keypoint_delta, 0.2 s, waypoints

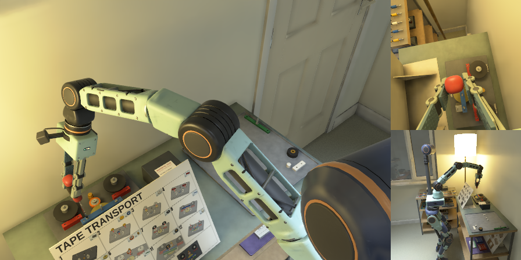R -336 805 614, -24 94 -24, -70 0 71, 31. Base. Camera 1056, 0 70 72, 100 0 0

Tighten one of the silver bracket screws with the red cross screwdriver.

R489497489521511536534510523 B500500500
